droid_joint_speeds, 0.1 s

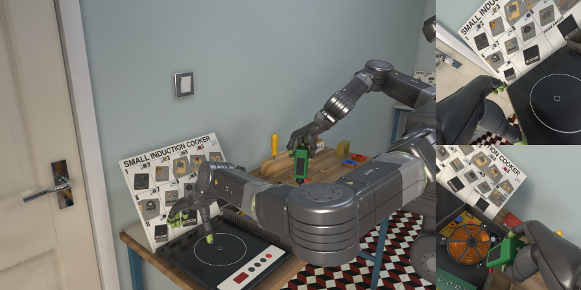R joints 111 18 -101 118 65 -79 100, 415 23 225, 0 4 -100, 100 9 0, 35, tips 5 21 123, 25 68 125, 8 73 125, -10 44 56, -22 42 51. L joints 54 88 -60 104 72 -47 24, 453 471 134, 0 0 -100, -100 -1 0, 96, tips 15 12 123, 21 -106 124, 4 -106 125, -13 -107 122, -28 -104 102. Torso joints 284. Base. Camera -135 940 627, 69 -65 -32, -69 -72 -2

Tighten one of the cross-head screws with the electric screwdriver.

[0.00, 0.00, 0.00, 0.00, 0.00, 0.00, 0.00, 0.79, 0.023, 0.001, 0.000, 0.000, 0.000, 0.000, 0.000, 0.000, 0.000, 0.000, 0.000, 0.000, 0.000, 0.000, 0.000, 0.00, 0.00, 0.00, 0.00, 0.00, 0.00, 0.00, 0.00, 0.000, 0.000, 0.000, 0.000, 0.000, 0.000, 0.000, 0.000, 0.000, 0.000, 0.000, 0.000, 0.000, 0.000, 0.000, 0.000, 0.000, 0.000, 0.00]
